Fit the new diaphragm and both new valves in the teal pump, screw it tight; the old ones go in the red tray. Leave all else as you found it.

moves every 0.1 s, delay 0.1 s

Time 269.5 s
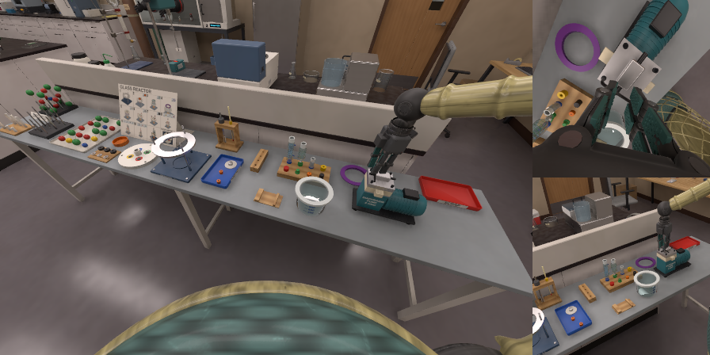C545 R606618378500600500490500400024e662511283 E500546

R499500500500555500500e482478504
R500499500500555499500
R500499499500555499500e478476505
R499499500500557500500
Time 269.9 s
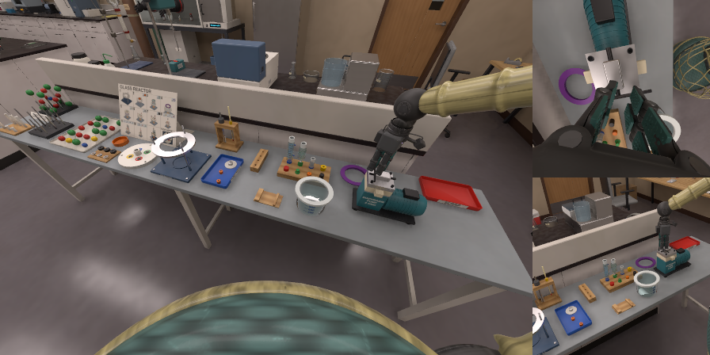C545 R606618378500600500421500439024e654501284 E500546

R499500500500558500500
R499499500500558500500e467472508
R499499500500559500500
R500499499500558500500e462473509
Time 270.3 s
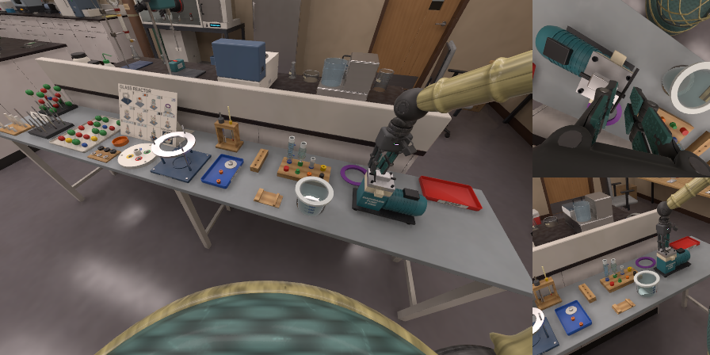C545 R606618378499600500402500522024e642489287 E500546

R500499500500558499500e459474511
R499500500500558500500
R499500500500558500500
R500499500500558500500e453481513
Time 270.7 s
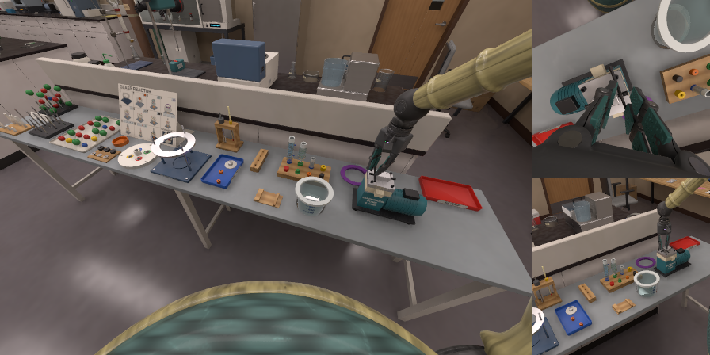C545 R606618378499600500454500589024e624478292 E500546

R500499500500558500500
R500500499500559500500e454487514
R499500500499558500500
R499499500499558500500e453493514
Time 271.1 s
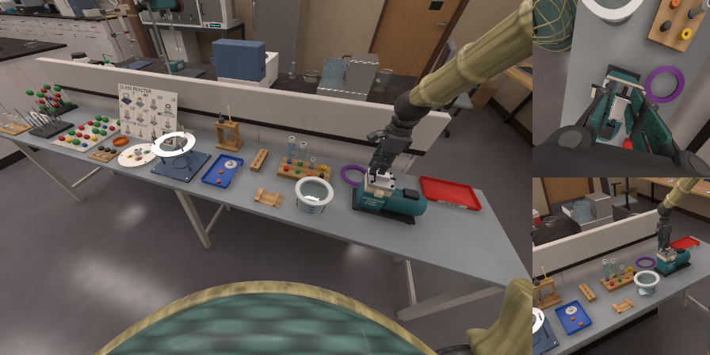C545 R606618378499600500549501587024e598469299 E500546

R499499500500558499500
R500500500500558499500e453497514
R499500500500557500500
R500500499500550500500e448503517
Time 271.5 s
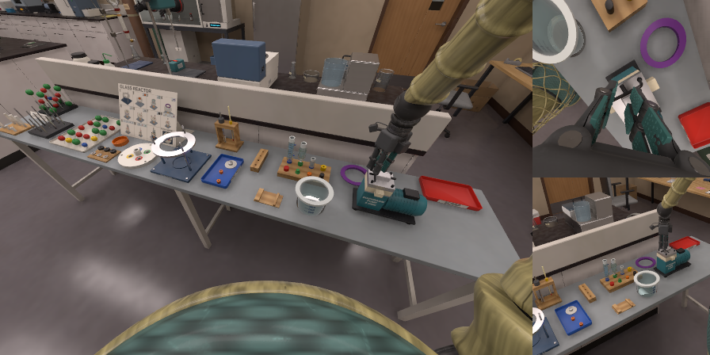C545 R606618378500600500596500528024e583468304 E500546

R500500499500540499500e440508520
R499499501500528499500e448510517
R498499500500517500500e462510513
R500500500500508500500
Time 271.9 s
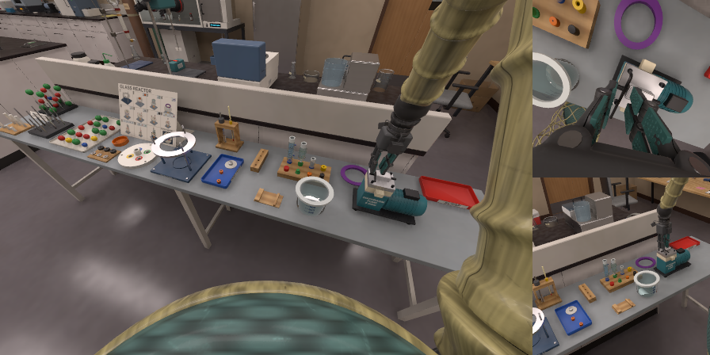C545 R606618378500600500597500475024e561471311 E500546

R501500499500503500500
hold
hold
hold
R500504500500503500500e493505505
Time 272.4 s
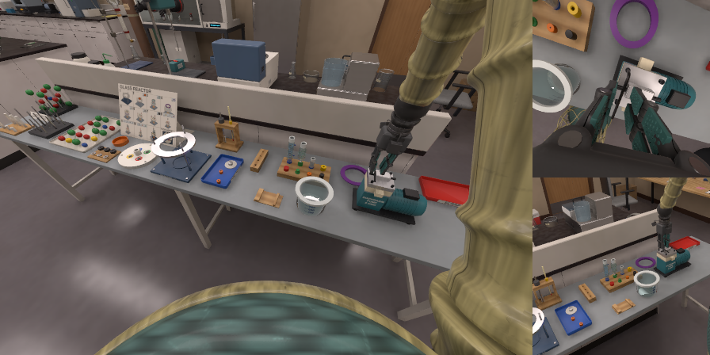C545 R606618378500600500595500470024e555472313 E500546

R500507500500506500500e488508509
R498508501e488508510
R497507501e491507508
R498506500
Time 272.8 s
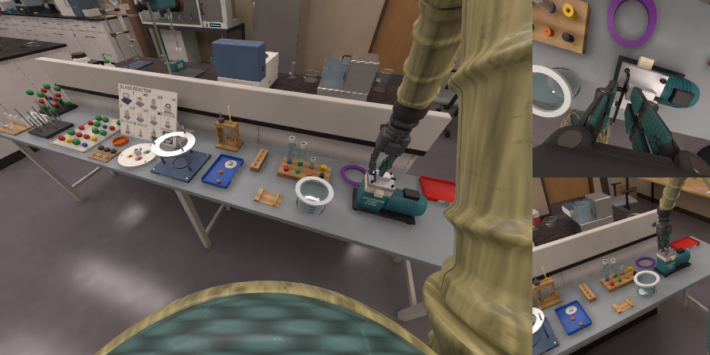C545 R606620378500600500594500465024e552475316 E500546

R500503500500500500476
R500501500
hold
hold
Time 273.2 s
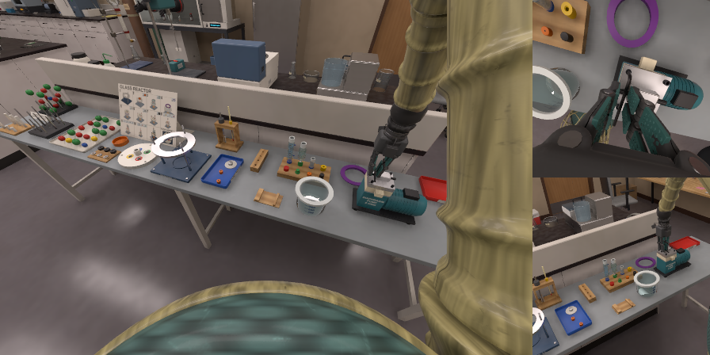C545 R606622378500600500594500465006e550476317 E500546

R501499499499496500500
R508499500496477500500
R515498500494457501500
R518499502495447501500
